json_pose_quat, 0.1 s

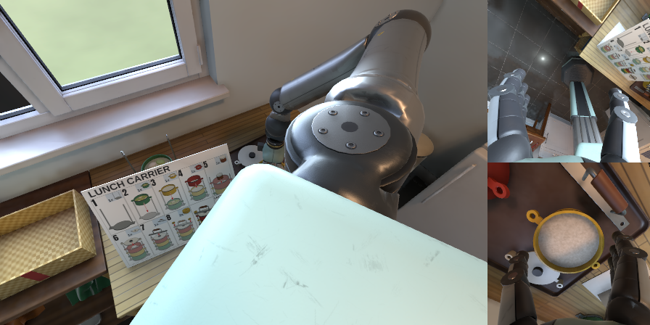R 250 -555 863, -1 -1 -100, -32 95 -1, 126, tips 0 -76 145, 23 74 147, 0 74 147, -23 74 147. L 451 177 1317, 0 0 -100, 0 -100 0, 126, tips 0 76 145, 23 -74 147, 0 -74 147, -23 -74 147. Base. Head -60 54. Camera 89 -65 1598, 29 -51 -81, -87 -50 0
{"right": {"position": [0.250, -0.555, 0.863], "rotation": [0.004, 0.164, -0.986, 0.004], "gripper": 0.126, "thumb": [0.000, -0.076, 0.145], "index": [0.023, 0.074, 0.147], "middle": [0.000, 0.074, 0.147], "ring": [-0.023, 0.074, 0.147]}, "left": {"position": [0.451, 0.177, 1.317], "rotation": [0.001, -1.000, 0.000, 0.001], "gripper": 0.126, "thumb": [0.000, 0.076, 0.145], "index": [0.023, -0.074, 0.147], "middle": [0.000, -0.074, 0.147], "ring": [-0.023, -0.074, 0.147]}, "base": [0.000, 0.000, 0.000], "head": [-1.046, 0.944]}

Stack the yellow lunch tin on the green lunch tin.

{"right": {"position": [0.249, -0.555, 0.841], "rotation": [0.004, 0.167, -0.986, 0.003], "thumb": [0.000, -0.077, 0.145], "index": [0.023, 0.073, 0.147], "middle": [0.000, 0.073, 0.147]}, "left": {"position": [0.452, 0.176, 1.317]}}
